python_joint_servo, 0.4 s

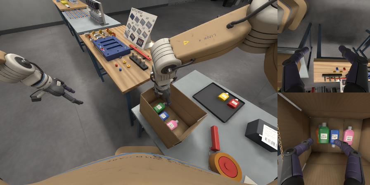R joints 114 -2 -120 100 -69 11 -27, 389 -129 152, 15 -20 -97, -83 -56 -1, 53, tips 0 -35 146, 0 35 146. L joints 105 66 -97 122 -75 2 12, 381 332 190, 24 -19 -95, 70 71 3, 80, tips 0 48 146, 0 -48 147. Torso joints 488. Base. Head 0 52. Camera 98 2 590, 61 0 -79, 0 -100 0
right.servo_j([1.998, -0.031, -2.090, 1.738, -1.210, 0.195, -0.463])
right.gripper.move(0.053)
right.move_thumb(0.000, -0.035, 0.146)
right.move_index(0.000, 0.035, 0.146)
left.servo_j([1.832, 1.153, -1.689, 2.128, -1.303, 0.036, 0.204])
left.gripper.move(0.080)
left.move_thumb(0.000, 0.048, 0.146)
left.move_index(0.000, -0.048, 0.147)
torso.move(0.488)
base.move(0.000, 0.000, 0.000)
head.move(-0.001, 0.908)

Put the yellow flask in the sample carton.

right.servo_j([2.210, 0.072, -2.028, 1.655, -1.245, 0.443, -0.416])
right.gripper.move(0.057)
right.move_thumb(0.000, -0.037, 0.146)
right.move_index(0.000, 0.037, 0.146)
left.servo_j([1.834, 1.150, -1.688, 2.125, -1.305, 0.038, 0.205])
torso.move(0.487)
head.move(-0.004, 0.909)
